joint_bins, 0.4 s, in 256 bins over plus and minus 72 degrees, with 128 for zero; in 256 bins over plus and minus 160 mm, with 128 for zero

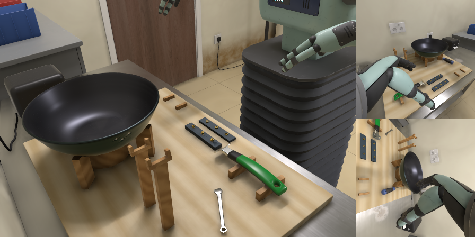R joints 72 71 -41 144 99 -111 76, 392 -177 1156, 30 -31 -90, 79 61 5, 81, tips 13 -10 103, 18 89 104, 3 90 105. L joints -15 85 27 132 121 -55 55, 353 264 1129, -8 -66 -74, -99 11 1, 81, tips 13 10 103, 18 -89 104, 3 -90 105. Torso joints 302. Base. Camera 869 636 1397, -42 -72 -56, -84 54 -7

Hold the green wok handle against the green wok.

128 129 129 130 129 128 129 255 128 128 128 128 128 128 128 128 128 126 127 131 130 128 127 129 255 128 128 128 128 128 128 128 128 128 128 203 147 140
